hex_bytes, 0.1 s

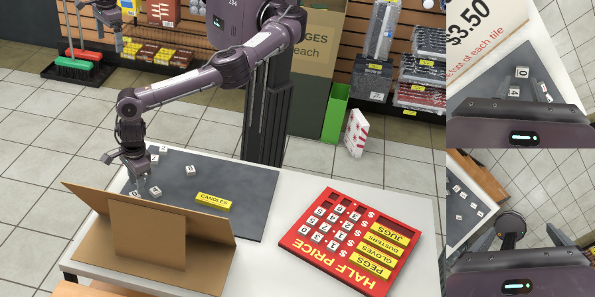R -337 754 1503, 0 100 0, -64 0 77, 110. L -211 1021 1102, 0 100 0, -58 0 82, 41. Base. Camera 1084, 3 62 78, 100 -5 0

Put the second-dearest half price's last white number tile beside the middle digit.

800800800800800800000811809826800800800A0C800800800
